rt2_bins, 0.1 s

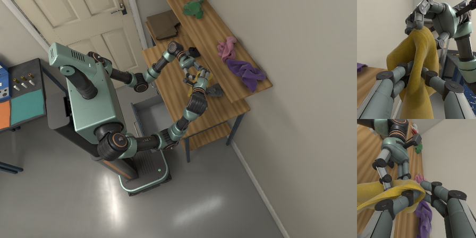R 569 -26 1331, 48 82 -31, 51 3 86, 0, tips 0 -1 143, 12 15 146, -12 14 147. L 567 4 1268, 18 -98 -3, -98 -18 0, 4, tips 0 13 147, 12 -7 149, -12 -8 148. Base. Camera 274 -607 2148, 11 43 -90, 93 -36 -6

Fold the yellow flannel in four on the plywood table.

0 128 128 128 128 128 128 255 128 128 128 128 128 128 128 128 128 128 128 128 128 128 128 255 128 122 124 128 133 125 128 133 125 128 128 128
